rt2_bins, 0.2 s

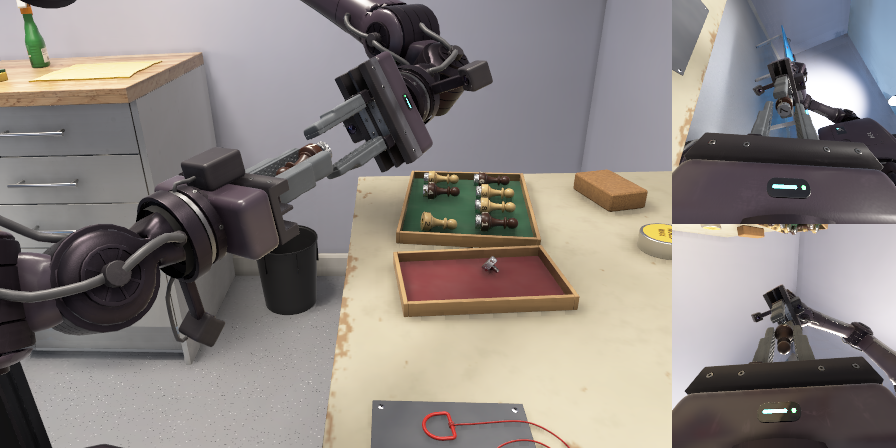R 444 285 192, -12 99 9, -99 -11 -9, 26. L 441 320 198, 13 -98 -13, -42 -18 89, 31. Camera 803 -10 350, -67 61 -43, 69 72 -5

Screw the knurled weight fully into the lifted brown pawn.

0 128 128 128 142 40 113 255 128 128 128 119 216 138 183
